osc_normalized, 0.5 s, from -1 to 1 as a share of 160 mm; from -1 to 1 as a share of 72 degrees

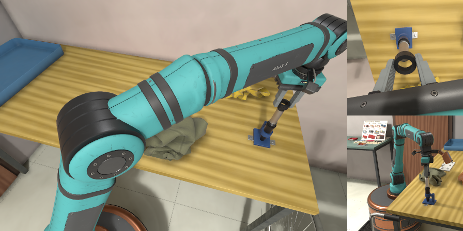R 510 -672 216, 0 1 -100, 0 100 1, 37. Base. Camera 39 -353 653, 66 6 -75, 10 -100 1

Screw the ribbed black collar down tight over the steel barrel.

[-0.001, 0.004, -0.005, 0.000, 0.000, 0.000, 0.50, 0.000, 0.000, 0.000]
